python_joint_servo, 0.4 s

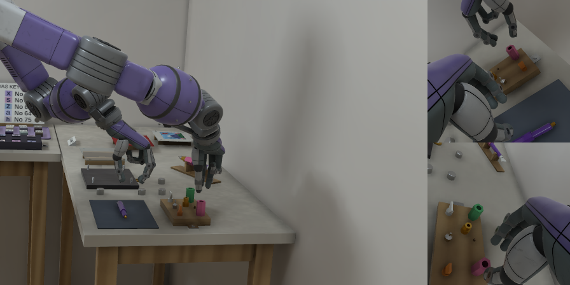R joints 83 30 -91 64 104 -41 -42, 564 -89 95, 0 0 -100, 45 89 0, 32, tips 15 23 124, 24 70 126, 6 70 125, -10 40 66. L joints 45 14 -65 108 1 -94 68, 403 -35 95, -1 -2 -100, -100 -4 1, 30, tips 15 -24 124, 24 -69 125, 7 -70 125, -10 -41 66. Torso joints 513. Base. Camera 217 -1682 528, 22 96 -20, 97 -21 8
right.servo_j([1.444, 0.524, -1.591, 1.109, 1.813, -0.716, -0.734])
right.gripper.move(0.032)
right.move_thumb(0.015, 0.023, 0.124)
right.move_index(0.024, 0.070, 0.126)
right.move_middle(0.006, 0.070, 0.125)
right.move_ring(-0.010, 0.040, 0.066)
left.servo_j([0.777, 0.243, -1.130, 1.891, 0.010, -1.640, 1.187])
left.gripper.move(0.030)
left.move_thumb(0.015, -0.024, 0.124)
left.move_index(0.024, -0.069, 0.125)
left.move_middle(0.007, -0.070, 0.125)
left.move_ring(-0.010, -0.041, 0.066)
torso.move(0.513)
base.move(0.000, 0.000, 0.000)

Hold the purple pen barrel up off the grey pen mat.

right.move_ring(-0.010, 0.040, 0.067)
left.servo_j([0.672, 0.252, -1.116, 1.904, -0.091, -1.614, 1.165])
left.move_thumb(0.015, -0.025, 0.124)
